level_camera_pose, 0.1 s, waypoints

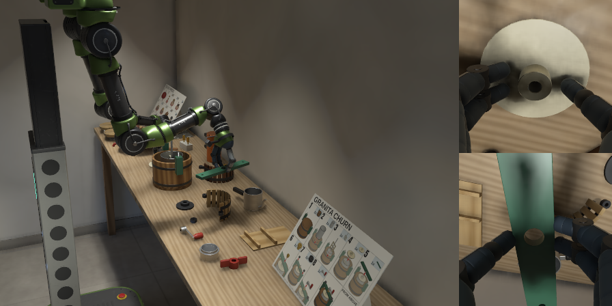R -12 707 1778, 0 100 0, -66 0 75, 34, tips 0 -27 145, 12 24 146, -12 24 146. L -363 925 2401, 0 100 0, -55 0 84, 50, tips 0 34 145, 12 -33 146, -12 -33 146. Base. Camera 1753, 1 34 94, 100 -2 0
R497677695500600500434500575034t500500500i500500500m500500500 L409731850500600500445500584050t500500500i500500500m500500500 B500500500

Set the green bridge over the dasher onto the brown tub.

R497676694500600500434500575020t500520493i500483495m500484494 L409731850500600500445500584042t500496500i500505500m500505500
